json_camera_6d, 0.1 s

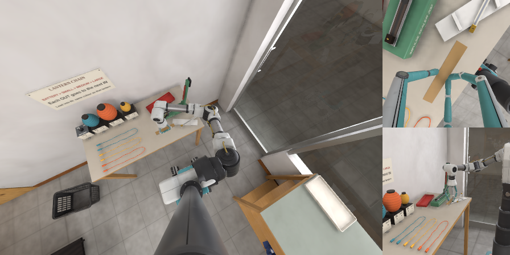R -225 21 1121, 0 36 93, 47 83 -32, 18, tips 0 -27 198, 5 8 195, -4 8 195. Base. Camera 1131, 0 -36 -93
{"arm": {"position": [-0.225, 0.021, 1.121], "rotation": [0.885, -0.436, 0.164, 0.466, 0.826, -0.318], "gripper": 0.018, "thumb": [0.000, -0.027, 0.198], "index": [0.005, 0.008, 0.195], "middle": [-0.004, 0.008, 0.195]}, "base": [0.000, 0.000, 0.000]}

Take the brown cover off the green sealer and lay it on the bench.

{"arm": {"position": [-0.226, 0.044, 1.156], "rotation": [0.885, -0.435, 0.167, 0.466, 0.825, -0.321], "gripper": 0.035, "thumb": [0.000, 0.018, 0.180], "index": [-0.007, -0.025, 0.182], "middle": [0.007, -0.025, 0.181]}, "base": [0.000, 0.000, 0.000]}
